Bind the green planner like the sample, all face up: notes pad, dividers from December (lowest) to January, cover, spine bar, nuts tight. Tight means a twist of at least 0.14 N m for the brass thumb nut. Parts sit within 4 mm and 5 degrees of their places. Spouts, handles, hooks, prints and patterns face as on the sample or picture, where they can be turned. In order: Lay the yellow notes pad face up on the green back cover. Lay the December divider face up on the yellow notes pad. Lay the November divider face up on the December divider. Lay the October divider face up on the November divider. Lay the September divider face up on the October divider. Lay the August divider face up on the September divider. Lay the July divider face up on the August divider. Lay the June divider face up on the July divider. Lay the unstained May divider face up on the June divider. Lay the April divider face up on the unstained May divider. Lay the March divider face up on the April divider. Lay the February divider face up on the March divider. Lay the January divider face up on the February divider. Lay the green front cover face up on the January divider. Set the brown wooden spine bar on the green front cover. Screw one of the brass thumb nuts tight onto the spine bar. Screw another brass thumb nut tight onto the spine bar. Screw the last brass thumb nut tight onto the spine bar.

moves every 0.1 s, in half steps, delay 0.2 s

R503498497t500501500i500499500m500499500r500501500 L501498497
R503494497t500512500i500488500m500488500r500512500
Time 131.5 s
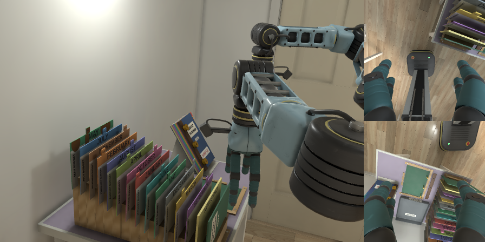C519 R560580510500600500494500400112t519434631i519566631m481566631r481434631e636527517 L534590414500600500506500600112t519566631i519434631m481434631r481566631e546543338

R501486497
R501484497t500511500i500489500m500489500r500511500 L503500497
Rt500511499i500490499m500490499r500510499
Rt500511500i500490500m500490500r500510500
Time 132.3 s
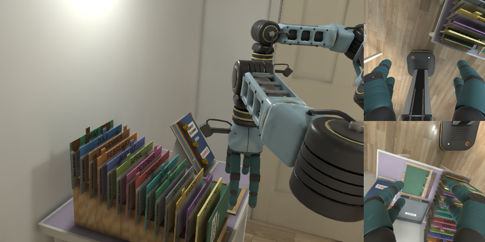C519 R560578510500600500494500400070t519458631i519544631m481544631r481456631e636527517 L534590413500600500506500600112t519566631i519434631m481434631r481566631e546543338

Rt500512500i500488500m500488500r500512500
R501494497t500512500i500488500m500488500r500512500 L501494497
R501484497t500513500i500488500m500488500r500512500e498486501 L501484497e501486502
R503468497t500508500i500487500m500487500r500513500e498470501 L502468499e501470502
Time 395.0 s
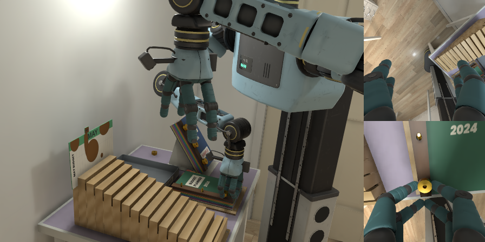C519 R547650504500600500555500584019t518483630i519518631m481506627r481492628e495577557 L504555403500600500461500592112t519566631i519434631m481434631r481566631e569518367

R483498493499642503500
R482498498499642503500
R482498502498642501500
R483498506498642501500
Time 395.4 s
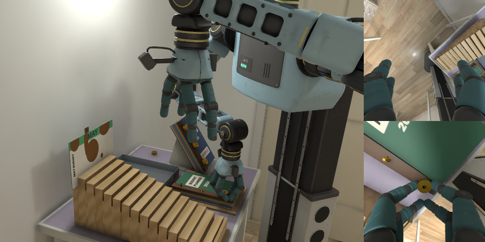C519 R544650502500600500599500515019t518483631i519517631m481506628r481492628e504580565 L504555403500600500461500592112t519566631i519434631m481434631r481566631e569518367

R484498510498642501500
R486500515500644500500
R489500518500644500500
R494500519500642500500
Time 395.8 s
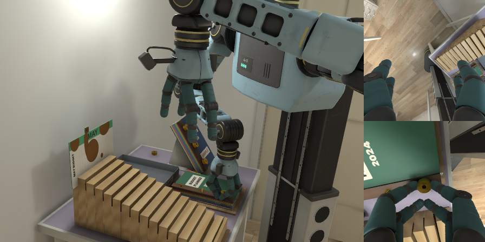C519 R540650503500600500577500437019t518482631i519517631m481506628r481492628e513581572 L504555403500600500460500592112t519566631i519434631m481434631r481566631e569518367

R499498522498640501500
R503498522498640501500
R507498521500642500500i500488496e559492528
R511500519500642500500e563494523
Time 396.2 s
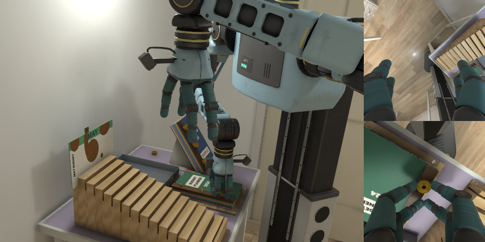C519 R539651506500600500503500400018t518482631i519517631m481506628r481492628e522581579 L504555403500600500460500592112t519566631i519434631m481434631r481566631e569518367

R514500516501642502500e568494519
R519500512501640502500
R520498510500640500500
R523498507498640501500
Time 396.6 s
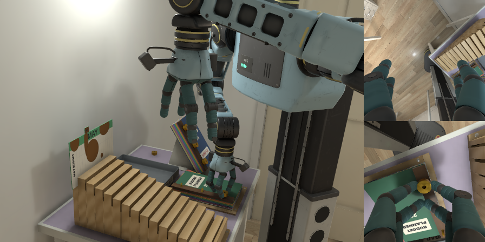C519 R540651509500600500427500431019t518482631i519517631m481506628r481492628e533580584 L504555403500600500460500592112t519566631i519434631m481434631r481566631e569518367

R524500502498642501500
R524500496501642502500e597490487
R523500492500642500500e598488477
R519498489500640500500e601486467
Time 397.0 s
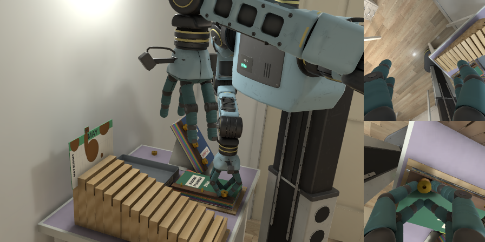C519 R543651510500600499400500508019t518483631i519517631m481506628r481492628e548578585 L504555403500600500460500592112t519566631i519434631m481434631r481566631e569518367

R516498486500640500500e606480459
R513500483500640500500e606478446
R511500482501638502500e601474437
R507500483501622502500e586474438
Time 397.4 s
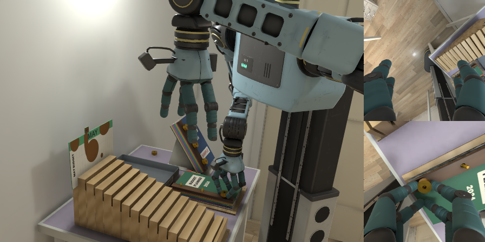C519 R546651509500600500440501580019t518483631i519518631m481506628r481492628e566576580 L504555403500600500461500592112t519566631i519434631m481434631r481566631e569518367

R504500486500600500500e568478445
R503500490500562500500
R502498495500530500500
hold
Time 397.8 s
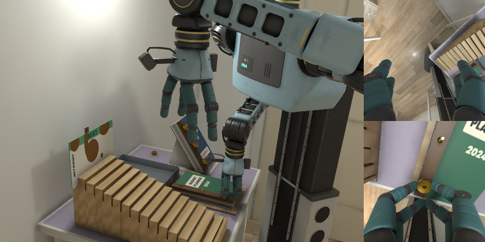C519 R547651506500600500510500599019t518483631i519517631m481506628r481492628e581572570 L504555403500600500461500592112t519566631i519434631m481434631r481566631e569518367

L501498504
hold
R504500501498500501500t500506498i500490496m500499499r500501499
Rt500502499i500497499m500499500r500501500
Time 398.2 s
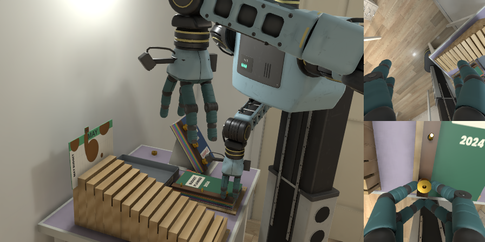C519 R547651505500600500523500597019t518483631i519517631m481506628r481492628e584571568 L504555403500600500460500592112t519566631i519434631m481434631r481566631e569518367

R503500501498496501500t500499500i500501500m500501500r500499500
R503498503500472500500t500497500i500504500m500503500r500497500
R503498508500440500500t500495500i500505500m500505500r500495500
R501500515500404500500t500493500i500507500m500513502r500488502e434524553
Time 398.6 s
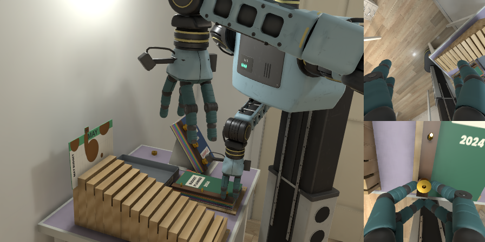C519 R547651505500600500522500597021t518481631i519518631m481507628r481492628e584570568 L504555403500600500461500592112t519566631i519434631m481434631r481566631e569518367

R496500518500380500500t500496500i500504500m500514503r500488503e412528562
R493500522500366500500m500512503r500490503e396526561
R488500521500360500500r500494502e394522554
R487500517500360500500m500504501r500496501e392520544
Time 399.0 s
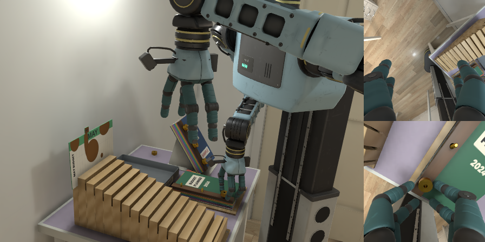C519 R547650507499600500467500594033t518475631i519524631m481519630r481481630e575574575 L504555403500600500461500592112t519566631i519434631m481434631r481566631e569518367

R484500514500360500500e393516533
R482500508502360499500e395514522
R480500505501360497500m500501500
R479500501501360497500
